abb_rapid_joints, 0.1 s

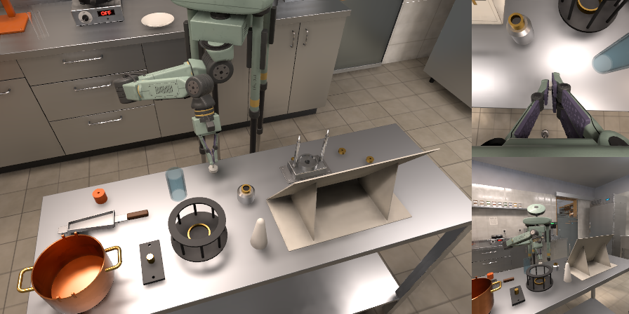R joints 58 85 -66 136 -97 90 45, 640 99 72, 40 25 -88, 52 -85 0, 5. Torso joints 617. Base. Camera 1381 363 886, -68 -17 -72, -24 97 0
MoveAbsJ [57.6,85.2,-66.5,135.7,-96.6,90.0,44.6], vmax, fine, tool0;
g_MoveTo 4.5;
Set_torso [616.6];
Set_base [0.0,0.0,0.0];

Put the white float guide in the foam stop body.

MoveAbsJ [57.1,86.3,-64.6,134.9,-94.7,90.7,44.7], vmax, fine, tool0;
g_MoveTo 0.0;
